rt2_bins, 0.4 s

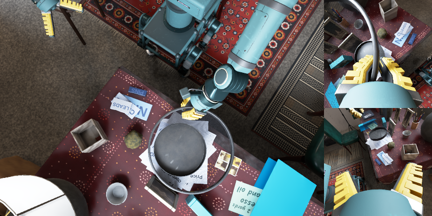R 585 -110 366, 14 82 -55, 98 -21 -6, 87. L 592 371 324, 54 -24 -81, -74 -59 -31, 3. Camera 744 382 1064, -15 -11 -98, -58 82 0

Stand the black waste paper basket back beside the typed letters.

0 128 128 128 128 128 128 1 125 138 98 142 131 130 255
